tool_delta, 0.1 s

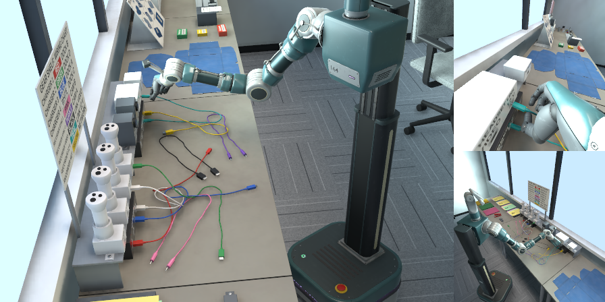R -357 1046 1911, -49 87 -4, -8 0 100, 6, tips 17 32 106, 18 62 107, 7 44 74, -10 41 64, -21 40 58. Base. Camera 1168, -3 57 82, 100 5 0

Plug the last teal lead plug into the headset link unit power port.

R500500500500500500499t499500499i500499500m500500500r500499502l500500502 B500500500
